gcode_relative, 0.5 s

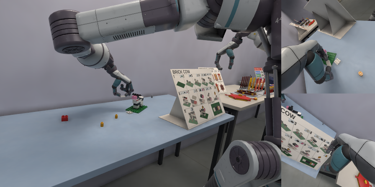R 593 -178 338, -17 -14 -98, 78 59 -22, 45, tips 21 26 153, 30 90 155, 5 91 154. L 501 500 107, 1 0 -100, -32 95 0, 13, tips 25 -34 134, 26 -79 136, 9 -56 79. Base. Camera -554 477 394, 97 -8 -24, -6 -99 9

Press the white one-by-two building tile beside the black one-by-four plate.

T1 G91 G1 X0.0 Y0.0 Z0.0 A0.0 B0.0 C0.0 S44.6
T2 G91 G1 X23.2 Y-41.9 Z21.3 A0.3 B-0.2 C-25.3 S0.0
